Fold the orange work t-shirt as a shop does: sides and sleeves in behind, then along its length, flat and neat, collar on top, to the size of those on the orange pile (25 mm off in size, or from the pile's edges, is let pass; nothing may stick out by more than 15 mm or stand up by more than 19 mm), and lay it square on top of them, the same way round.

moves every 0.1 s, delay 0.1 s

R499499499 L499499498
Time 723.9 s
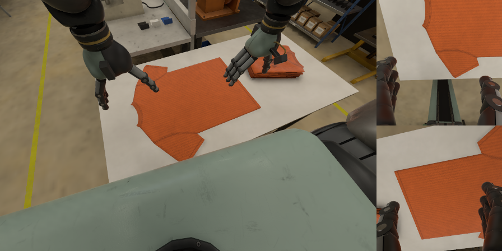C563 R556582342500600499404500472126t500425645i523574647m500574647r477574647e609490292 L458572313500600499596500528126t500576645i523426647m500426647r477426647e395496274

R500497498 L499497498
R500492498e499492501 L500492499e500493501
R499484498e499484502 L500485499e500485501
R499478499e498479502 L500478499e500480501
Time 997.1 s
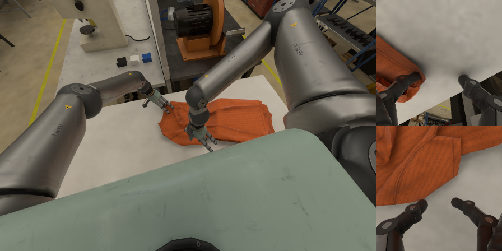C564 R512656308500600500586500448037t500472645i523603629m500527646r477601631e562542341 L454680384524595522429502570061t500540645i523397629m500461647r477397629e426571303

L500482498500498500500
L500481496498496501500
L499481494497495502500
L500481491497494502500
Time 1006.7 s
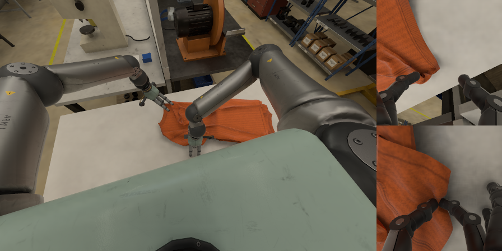C564 R510678310500600508502508400000t500490645i523579645m500506648r477578645e563566339 L452661372514598515415504552061t500540645i523397629m500461647r477397629e412554302

R496485501i500499500
R495485503498500500500
R495485503497499499500
R495484505497498499500
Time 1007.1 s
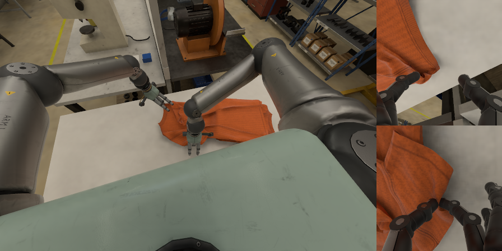C564 R509673311500600505503505400000t500490646i523578645m500506648r477578645e563562339 L452661372514598515415504552061t500540645i523397629m500461647r477397629e412554302

R495483506496497500500
R495481508496497500500
R494480510496497499500
R494481512496497499500
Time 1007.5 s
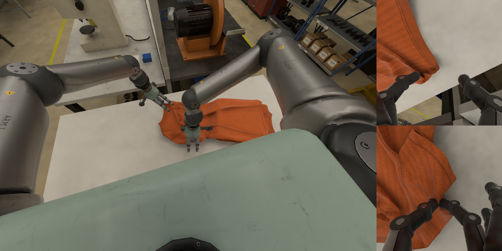C564 R506665315500600499507499400000t500490646i523578645m500506648r477578645e565555340 L452661372514598515415504552061t500540645i523397629m500461647r477397629e412554302

R494483514496497500500
R494485515495496500500
R494489515495496499500
R495493517495497499500
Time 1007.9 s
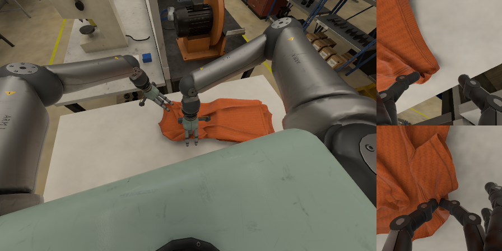C564 R504658321501600492512492401000t500490645i523578645m500506648r477578645e566550340 L452661372514598515415504552061t500540645i523397629m500461647r477397629e412554302

R495498518495497499500e493496501
R494499519495496499500e490496501
R494499520495496499500e488497501
R495499522494497499500
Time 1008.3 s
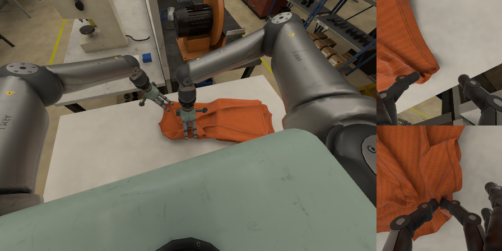C564 R502657329503599484517484403000t500491645i523578645m500506648r477578645e563548341 L452661372514598515415504552061t500540645i523397629m500461647r477397629e411554302

R495499522494497499500m500469480
R496500521495497499500
R496500520495496499500
R497501518495497499500
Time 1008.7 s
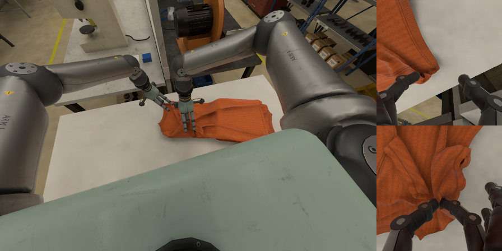C564 R500657338505597476521476405000t500491645i523578645m500507648r477578645e558548341 L452660372514598515415504552061t500540645i523397629m500461647r477397629e411554302

R497502517495497498500
R498505516495497498500
R498507515495498498500
R499510514496498498500
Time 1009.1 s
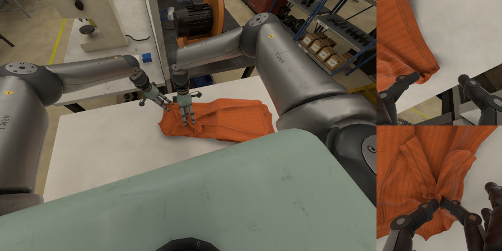C564 R499658346509595469525468409000t500491645i523578645m500507648r477578645e549550340 L452660371514598515415504552061t500540645i523397629m500461647r477397629e411554302

R499511513496498499500
R500511511496498499500
R501511510496499499500
R501511509497499498500
